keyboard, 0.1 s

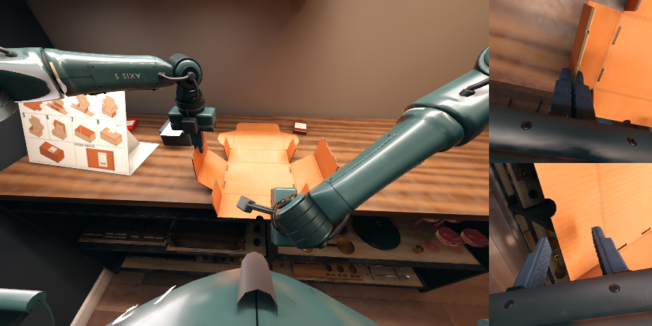R 81 396 241, -1 83 56, 4 -55 83, 50. L -136 306 407, -2 100 0, 100 2 -5, 2. Base. Head 3 42. Camera 1329, 0 67 74, 100 0 0

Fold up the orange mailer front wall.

R> f8 w6 i2 L> x2
